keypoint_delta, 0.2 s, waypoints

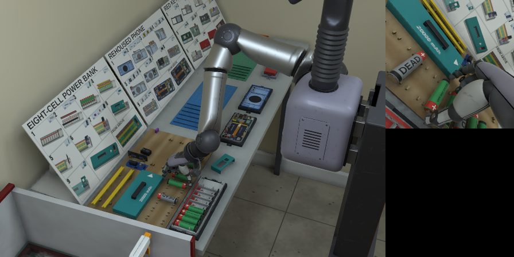R -62 1038 1090, 0 100 0, -92 0 40, 49, tips 13 -3 105, 13 81 105, 5 37 62, -8 34 55. Base. Camera 1065, -1 61 79, 100 1 0

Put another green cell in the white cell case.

R500506499493501503507501497t500504500i500495500m500500500r500500500
